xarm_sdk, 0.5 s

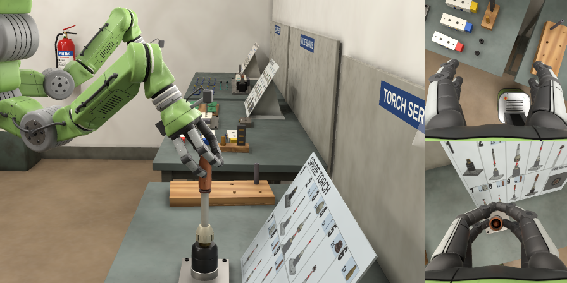R 478 -516 1047, 48 -31 -82, -54 -84 0, 0, tips 18 -4 145, 18 5 145, -18 17 146, -18 -18 145. L 535 274 1096, 46 0 -89, 0 -100 0, 126, tips 18 74 147, 18 -74 147, -18 -74 147, -18 74 147. Base. Camera 177 -1447 1363, 30 92 -26, 95 -31 1
right.set_servo_cartesian([478.1, -515.6, 1047.2, -179.9, -35.1, -32.7])
right.set_gripper_position(0)
right.move_thumb(18.4, -4.0, 144.8)
right.move_index(18.4, 5.3, 144.8)
right.move_middle(-18.4, 17.1, 145.6)
right.move_ring(-18.4, -17.6, 145.4)
left.set_servo_cartesian([534.8, 273.5, 1095.5, -179.9, -27.4, -0.3])
left.set_gripper_position(850)
left.move_thumb(18.4, 74.0, 146.6)
left.move_index(18.4, -74.0, 146.6)
left.move_middle(-18.4, -74.1, 146.5)
left.move_ring(-18.4, 74.0, 146.6)
base.move(0.0, 0.0, 0.0)

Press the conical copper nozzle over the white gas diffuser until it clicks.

right.set_servo_cartesian([478.6, -515.8, 1035.3, -180.2, -34.5, -32.7])
right.set_gripper_position(4)
right.move_thumb(18.4, 19.9, 128.7)
right.move_index(18.4, -30.1, 119.4)
right.move_middle(-18.4, -21.2, 123.4)
right.move_ring(-18.4, 20.7, 123.1)
left.set_servo_cartesian([535.0, 274.1, 1095.3, -179.9, -27.4, -0.3])
left.move_index(18.4, -74.1, 146.5)
left.move_ring(-18.4, 74.1, 146.5)
